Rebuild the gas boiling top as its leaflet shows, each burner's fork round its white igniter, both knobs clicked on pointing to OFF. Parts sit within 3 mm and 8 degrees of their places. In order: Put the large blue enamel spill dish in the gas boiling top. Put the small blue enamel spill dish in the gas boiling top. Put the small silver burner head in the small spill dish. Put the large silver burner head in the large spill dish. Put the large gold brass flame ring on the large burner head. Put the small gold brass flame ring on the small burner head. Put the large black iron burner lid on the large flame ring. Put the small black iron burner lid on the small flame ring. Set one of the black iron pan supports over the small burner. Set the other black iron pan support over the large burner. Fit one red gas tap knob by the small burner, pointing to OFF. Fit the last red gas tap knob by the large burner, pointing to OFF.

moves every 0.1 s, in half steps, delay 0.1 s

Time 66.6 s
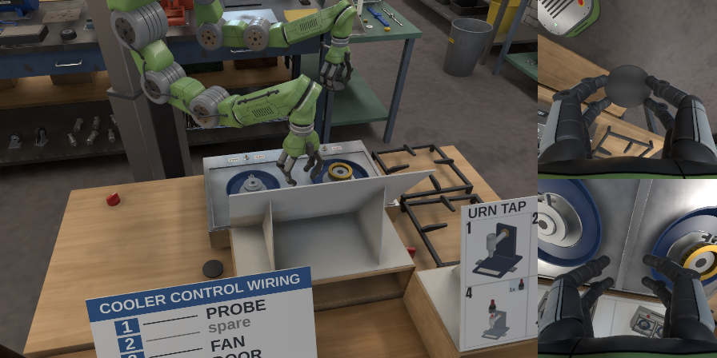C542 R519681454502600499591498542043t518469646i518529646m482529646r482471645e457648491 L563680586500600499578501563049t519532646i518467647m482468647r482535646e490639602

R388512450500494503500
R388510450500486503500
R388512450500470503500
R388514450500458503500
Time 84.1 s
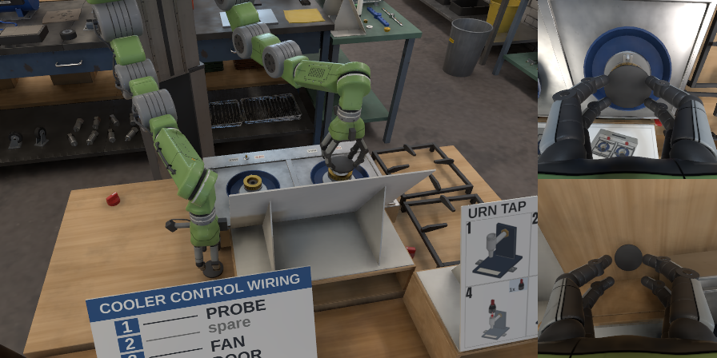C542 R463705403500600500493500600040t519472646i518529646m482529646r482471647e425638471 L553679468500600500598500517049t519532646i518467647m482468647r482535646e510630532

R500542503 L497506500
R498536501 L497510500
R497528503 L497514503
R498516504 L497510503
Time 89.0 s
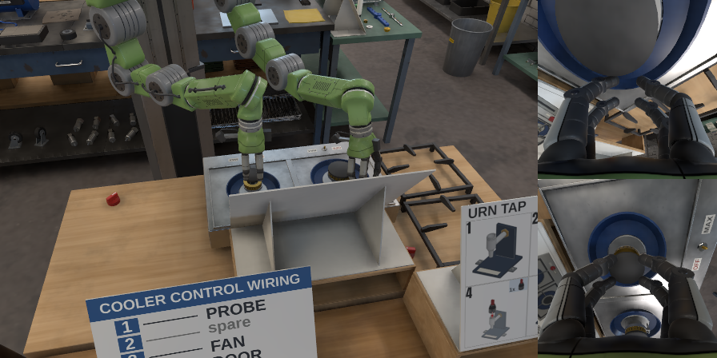C542 R489679457500600500491500600028t520479646i518523647m482525646r482474647e429636502 L570689459521597484561500579023t518519646i518481646m482480647r482519647e513641532

R498498501
R498502501
R496512501499500498500
R496516501
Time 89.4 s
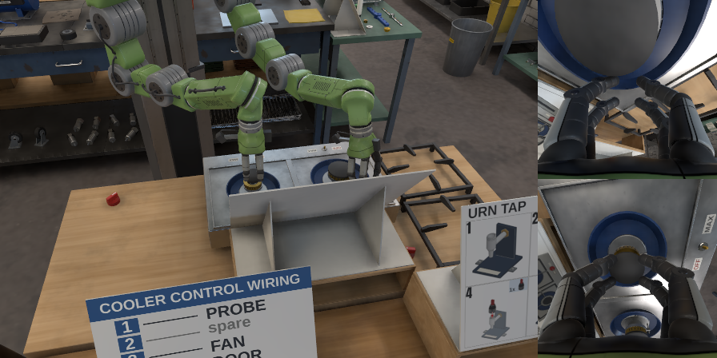C542 R489680457500600500491500600028t520479646i518523647m482525646r482474647e429636502 L570689459521597484561500579023t518519646i518481646m482480647r482519647e513641532

R497514503499500498500
R498510501
R498508501
R498504501
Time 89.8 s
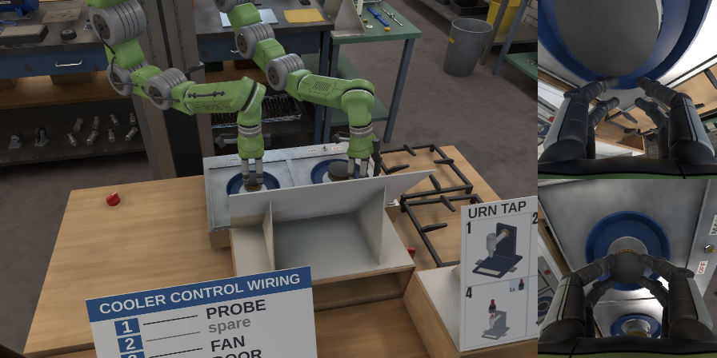C542 R489683457501600499491501600028t520479646i518523647m482525646r482474647e428639502 L570689459521597484561500579023t518519646i518481647m482480647r482519647e513641532

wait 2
R498502501t499513495i500478491m500478492r500524491
Rt499506498i500488496m500487496r500515495
Rt499497500i500499499m500498500r500503499
Rt499494501i500503500m500502500r500499500
Rt499494501i500504500
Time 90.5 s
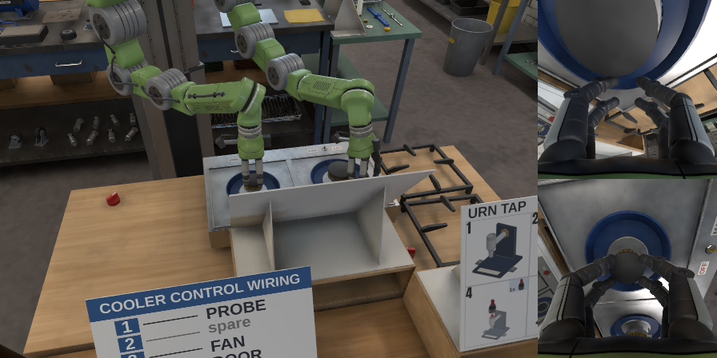C542 R489684457501600499491501600029t519478646i518524646m482525646r482474647e428639502 L570689459521597484561500579023t518519646i518481647m482480647r482519647e513641532

Rt499494501m500503501
R497490503r500499500 L499486508
R498474501t500499500 L502466524
R496462498t500501500m500500499 L505458540
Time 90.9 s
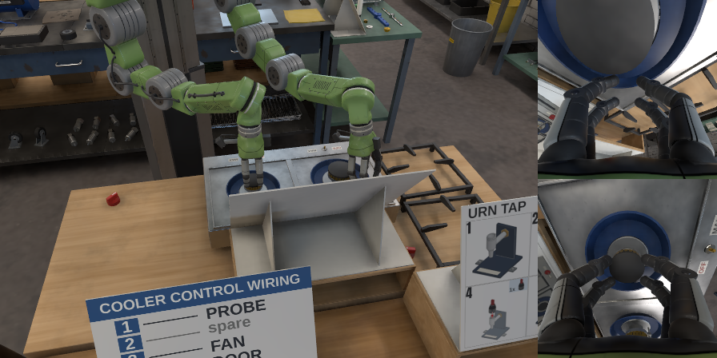C542 R489683457501600499491501600039t518471647i518527646m482528647r482473647e428639502 L571687460521597484561500579023t518519646i518481647m482480647r482519647e513641532

R489460496m500499499 L508462553
R471474487 L512480573
R447498471t500501500e478508492 L516500594
R427516456e468526490 L519516607
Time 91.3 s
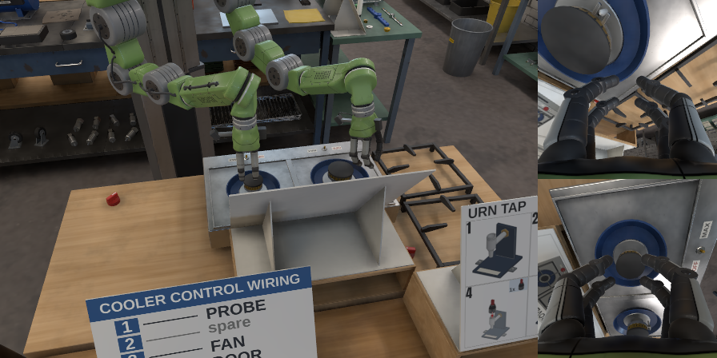C542 R485676454501600499491501600038t518473647i518527646m482527646r482473647e427635502 L573681474521596484561500579023t518519646i518481647m482480647r482519647e513645539

R411524446500502500500e461526491 L521522613
R402528441e460524489 L520522611
R400528440e464530485 L519520607e497516531
R400530440500502503500 L516518591e491516549
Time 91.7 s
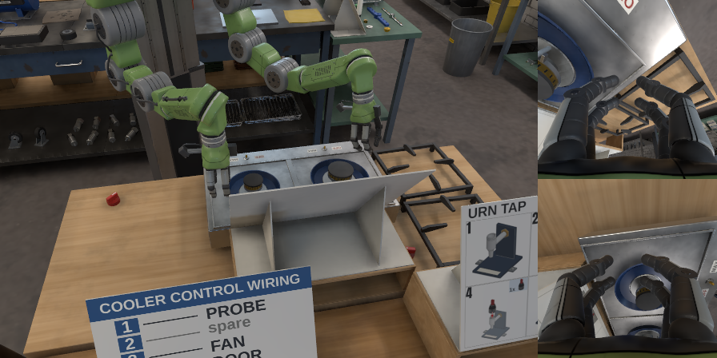C542 R465682442502600500492500600037t518473647i518527646m482527646r482473647e418640500 L578686498521596484561500579023t518519646i518481647m482480647r482519647e512654553

R400530440 L511514566
R402530441 L505510540
R406528443 L501504517
R421522452
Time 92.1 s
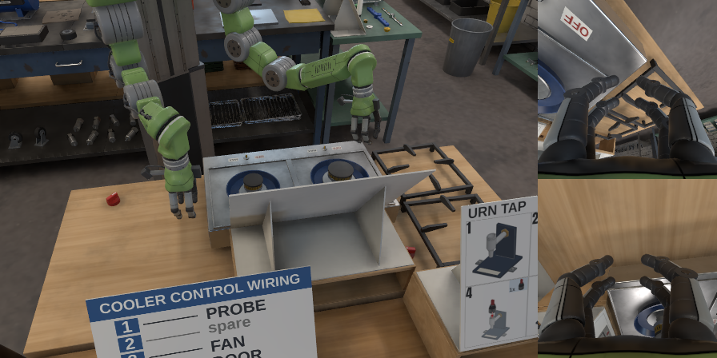C542 R443689429501600500493500600037t518473647i518527646m482527646r482473647e411645497 L581689510521597484561500579023t518519646i518481647m482480647r482519647e510658562

R442516465498502501500
R466508481 L498498501
R485502494
hold
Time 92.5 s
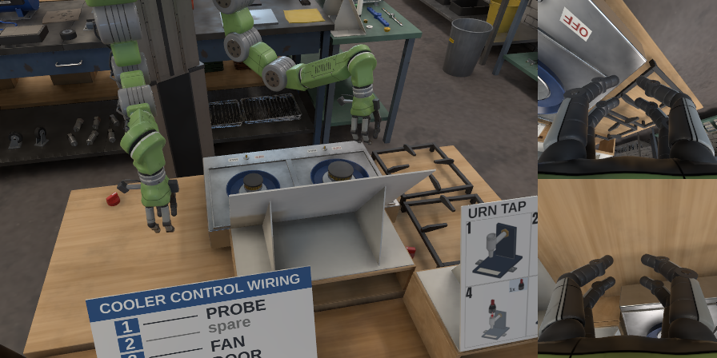C542 R432692422501600500494500600037t518473647i518527646m482527646r482473647e407646494 L581689510521597484561500579023t518519646i518481647m482480647r482519647e510658562

hold
hold
R498494501e500492500 L498494501
R498482501e500476500 L498482501e502482499
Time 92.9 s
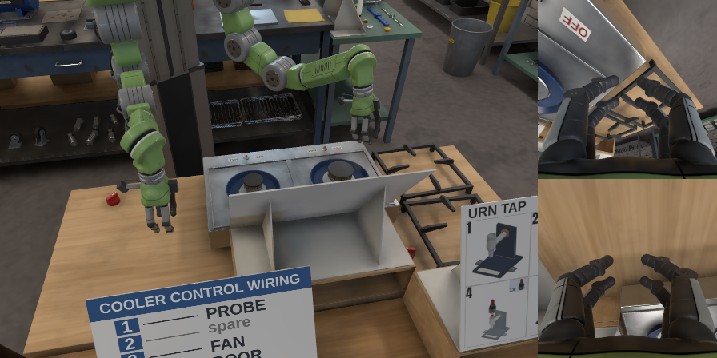C542 R432692422500600500494500600037t518473647i518527646m482527646r482473647e407646494 L581689510520597484561500579023t518519646i518481647m482480647r482519647e510658562

R500466503e502462499 L498466501e502468499
R500454503e502456499 L500452503e503456497
R498446501e500452497 L500444503e503450497
R498444501e500450497 L498444501e503450497
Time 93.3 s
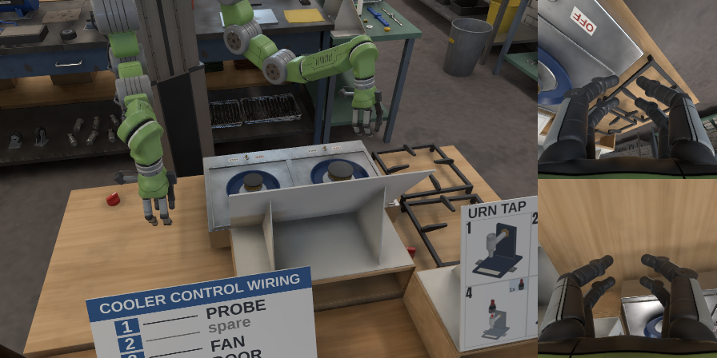C542 R432683422500600500494500600037t518473647i518527646m482527646r482473647e407639494 L581680510521597484561500579023t518519646i518481647m482480647r482519647e510651562

R500450503e500454497 L497452500e502454499
R498464501e502462499 L498464501e500460500
R498482501e500476500 L498480501e498474501
hold
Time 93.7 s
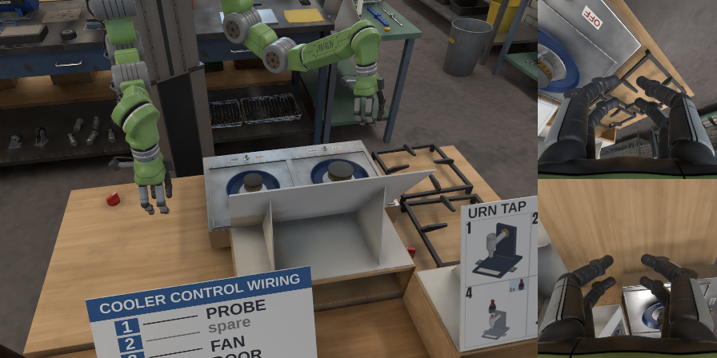C542 R432674422500600500494500600037t518473647i518527646m482527646r482473647e407629494 L581671510521597484561500579023t518519646i518481647m482480647r482519647e510641561

hold
hold
hold
hold
B501502498
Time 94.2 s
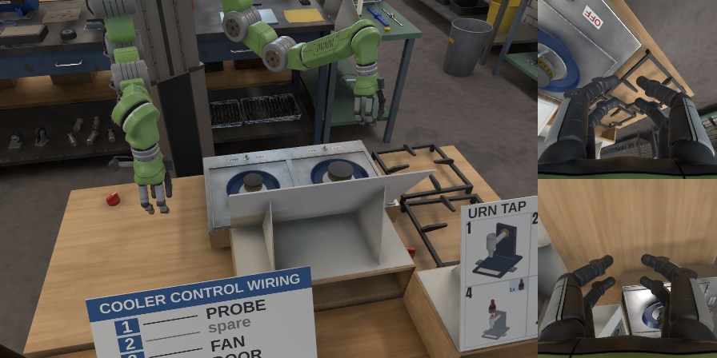C542 R432674422500600500494500600037t518473647i518527646m482527646r482473647e407627494 L581671510521597484561500579023t518519646i518481647m482480647r482519647e510640562

B502509492
B505518484
R504496505 B508526476
B511534469
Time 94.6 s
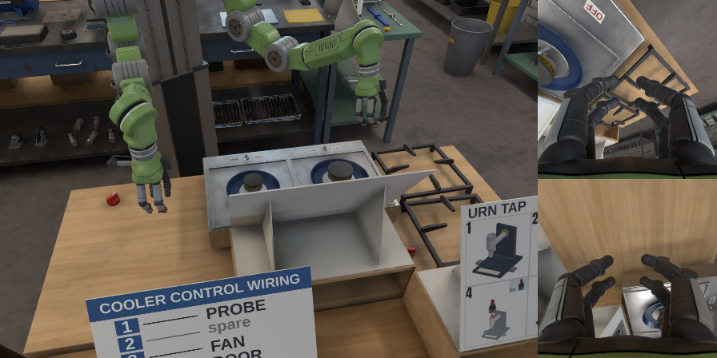C542 R431674425501600500499500600037t518473647i518527646m482527646r482473647e410627498 L583670505520597484564500577023t518519646i518481647m482480647r482519647e516640560

B513541463
B515547457
B517552452
B519556448
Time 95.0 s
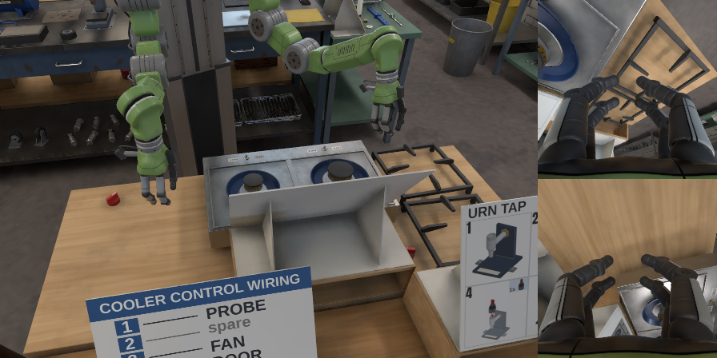C542 R433674432500600500511500599037t518473647i518527646m482527646r482473647e421627507 L594671492518597481574500568023t518519646i518481647m482480647r482519647e534640555

B520559445
B521561443
B521562442
B521561443
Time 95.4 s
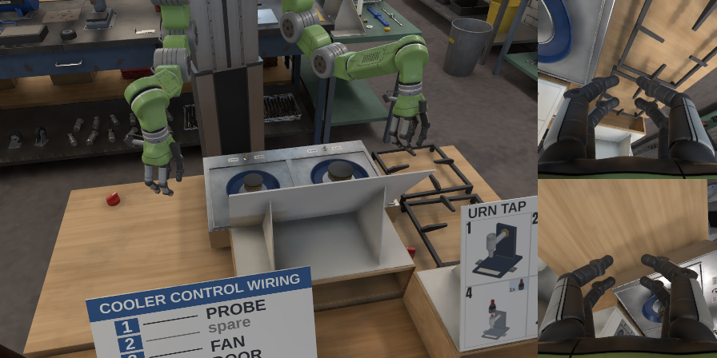C542 R435674440500600500526500596037t518473647i518527646m482527646r482473647e432627515 L603671475515597479583500556023t518519646i518481647m482480647r482519647e550640548

B520560445
B519557448
L497498503 B518553451
B516547456
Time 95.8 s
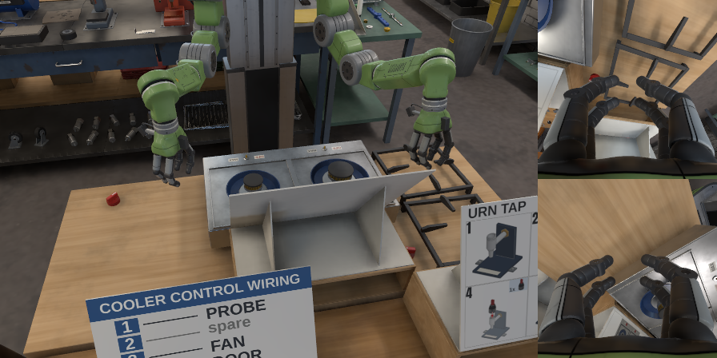C542 R440674449500600499544501590037t518473647i518527646m482527646r482473647e452627524 L612671453510597476592500539023t518519646i518481647m482480647r482519647e575640532

B513541461
B511535468
B508527475
B505519482
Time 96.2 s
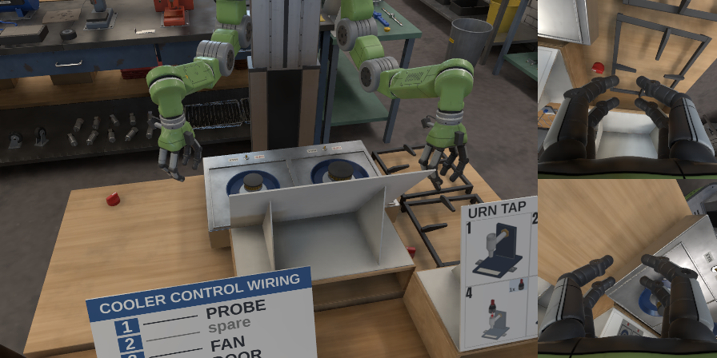C542 R442674453500600499552500585037t518473647i518527646m482527646r482473647e461627527 L614671441508597476595500531023t518519646i518481647m482480647r482519647e584640525

B503510490
hold
hold
hold
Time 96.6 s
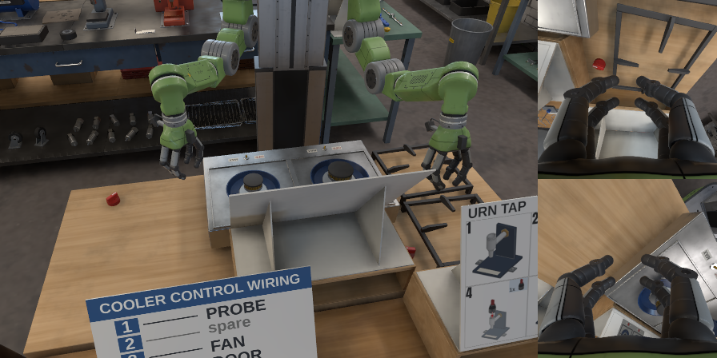C542 R442674455500600499554501584037t518473647i518527646m482527646r482473647e464627528 L614671438507597475596500528023t518519646i518481647m482480647r482519647e587640521

hold
hold
hold
L510514525
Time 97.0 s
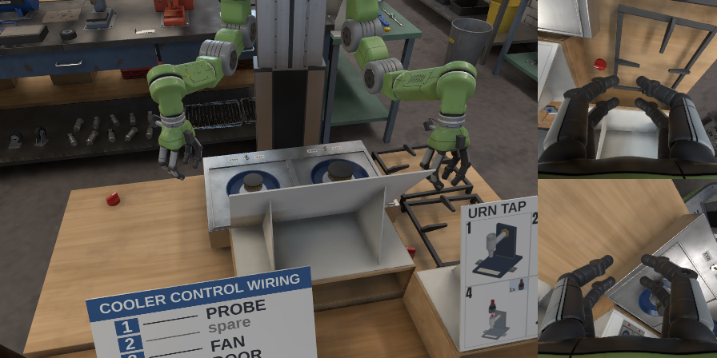C542 R442674455500600500554500584037t518473647i518527646m482527646r482473647e464627528 L614671438507597475596500528023t518519646i518481647m482480647r482519647e587640521

L518530553500502500500
L527546579500504500500
L534556597500506500500
L539562606500506500500
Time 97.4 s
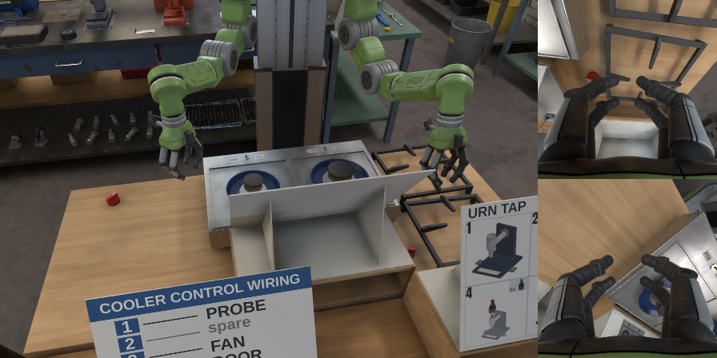C542 R442674455500600500554500584037t518473647i518527646m482527646r482473647e464627528 L620681453507597475597500525023t518519646i518481647m482480647r482519647e586648535

L539564603500504500500
L538564599500504500500
L534558591502504499500
L527544573502504499500
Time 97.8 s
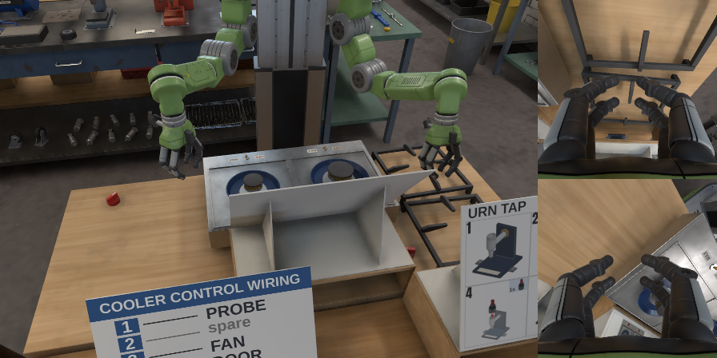C542 R442674455500600500554500584037t518473647i518527646m482527646r482473647e464627528 L628694475506596474598500522023t518519646i518481647m482480647r482519647e582655552

L518530550
L509516526
hold
hold
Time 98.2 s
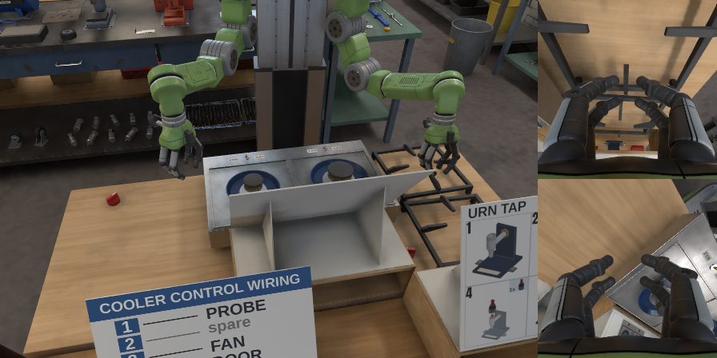C542 R442674455500600500554500584037t518473647i518527646m482527646r482473647e464627527 L631698481505596474598500521023t518519646i518481647m482480647r482519647e580656556

hold
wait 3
L498498501
hold
hold
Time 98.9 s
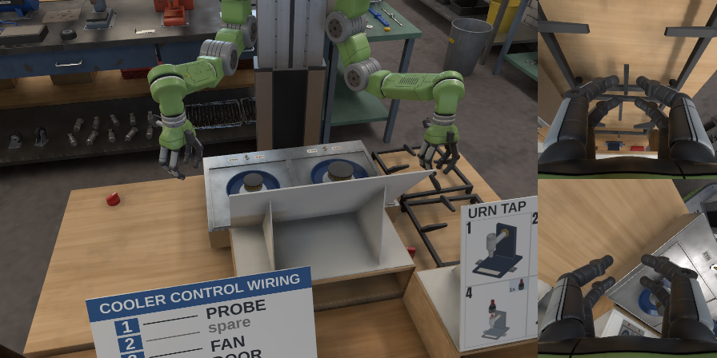C542 R442674455500600500554500584037t518473647i518527646m482527646r482473647e464627528 L630698481506597475598500521023t518519646i518481647m482480647r482519647e580656556

hold
L498512501
L497528503
L497536503501500502500
L500536503
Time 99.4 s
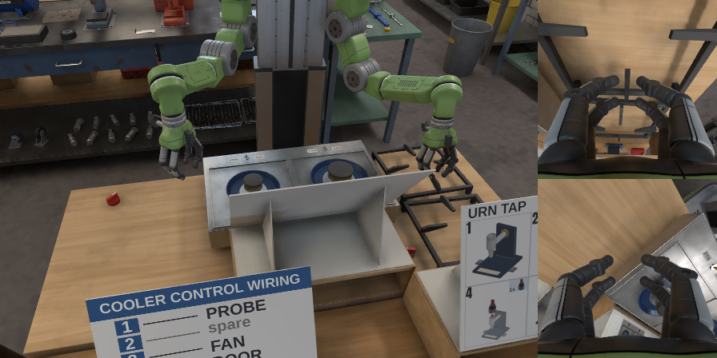C542 R442674455500600499554500584037t518473647i518527646m482527646r482473647e464627528 L630703481505597475598500521023t518519646i518481647m482480647r482519647e580657556

L501526502
L501514502t500498500i500503500m500503500r500497500
L498508501t500496500i500505500m500505500r500495500
Lt500496500r500495500
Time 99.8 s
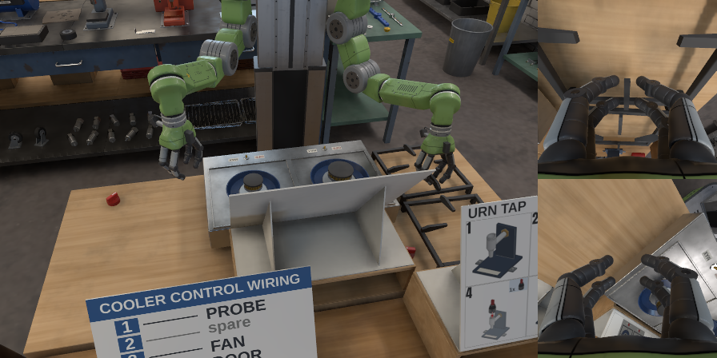C542 R442674455500600500554500584037t518473647i518527646m482527646r482473647e464627528 L630708481505597475598500521021t518519646i518482647m482482647r482518647e580658556

L500500503t500496500i500505500m500505500r500495500
Lt500496500i500505500m500505500r500495500
Lt500496500i500505500m500505500r500495500
Lt500496500i500505500m500505500r500495500
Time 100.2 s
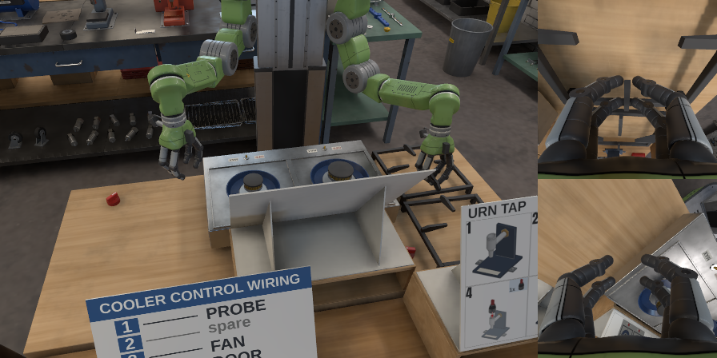C542 R442674455500600499554500584037t518473647i518527646m482527646r482473647e464627528 L630708481505597475598500521009t518513646i518488647m482487647r482512647e579658557

Lt500496500i500505500m500505500r500495500
Lt500496501i500505500m500500499r500499500
Lt500496500i500505499m500500499
Lt500495500i500500499
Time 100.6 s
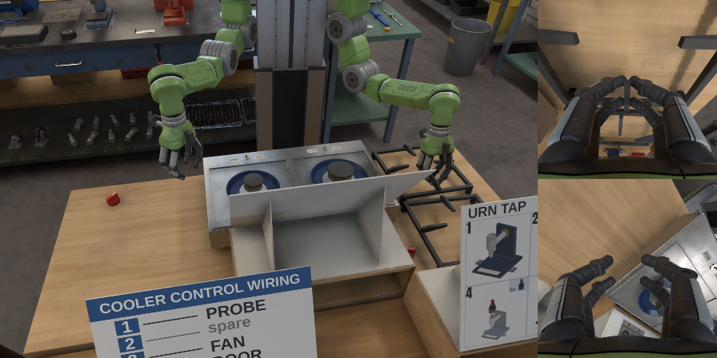C542 R442674455500600499554500584037t518473647i518527646m482527646r482473647e464627528 L630708481505597475598500521001t518509647i518492647m482489647r482510647e579658557

Lt500490495i500516492m500518493r500482492
Lt500481488i500530481m500533482r500467481
Lt500473481i500540470m500542471r500459470
Lt500475483i500537473
Li500535474
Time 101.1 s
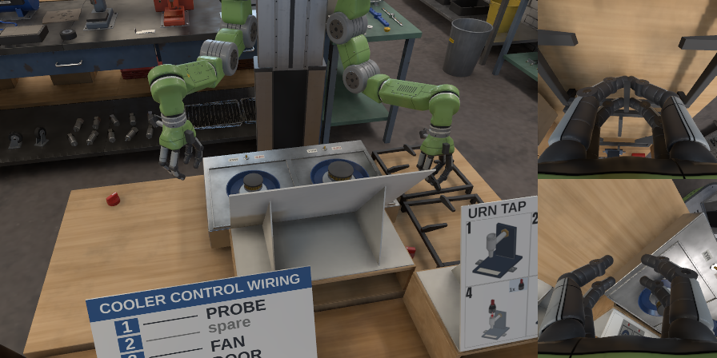C542 R442674455500600500554500584037t518473647i518527646m482527646r482473647e464627528 L630709481505597475598500521000t518504645i518497645m482490646r482508646e579658557

L498492501500500500500t500477485i500533475m500540473r500461473
R487504506 L498486501
R464516509 L501474502
R438528516500502500500 L498452501503498500500
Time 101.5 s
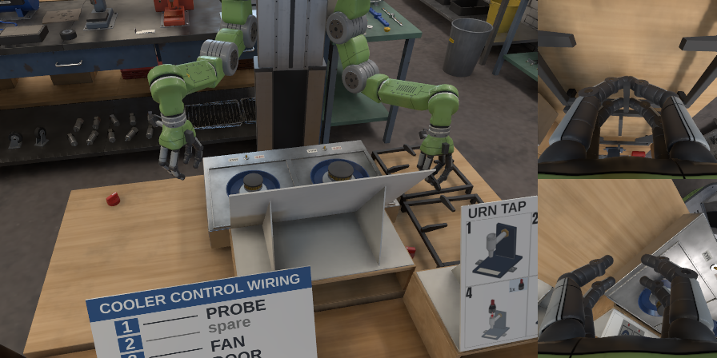C542 R441674455500600500554500584037t518473647i518527646m482527646r482473647e464628528 L630709481505596473598501521000t518503644i518498645m482491646r482507646e579658558

R414540522 L489426499503496500500
R400548524 L476400499506494501500
R396550525500502500500 L467392498507490502500
R394550526 L458404496505486503500
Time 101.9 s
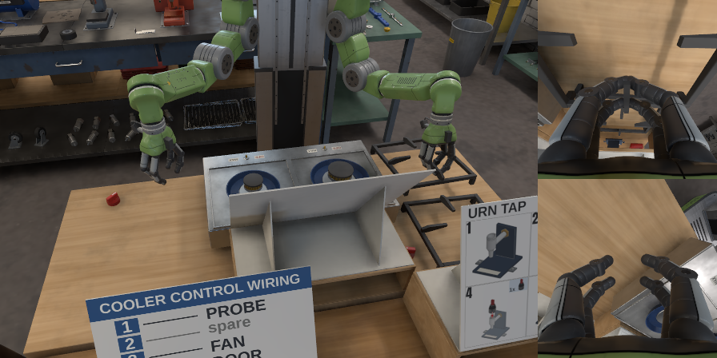C542 R425683459500600500555500584037t518473647i518527646m482527646r482473647e458631528 L628695481506596472597500523000t519504645i518497645m482491645r482508646e579656557

R394550526498502501500 L451426494505482503500
R396548525 L438446492507478502500
R397548523 L419460490507472502500
R400548524500502503500 L403468490505468503500
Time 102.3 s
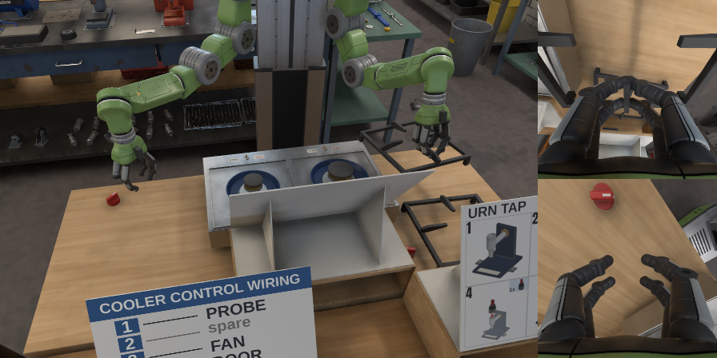C542 R399695465501600500556499583037t518473647i518527646m482527646r482473647e444633525 L616679479511596474592500539000t519504645i518497645m482491645r482508646e576653557

R403546524 L399470491505466503500
R417538519497502503500 L397472489505464503500
R442526515497502503500 L397476492504464505500
R466514510e487502497 L397480492504464505500e489474483
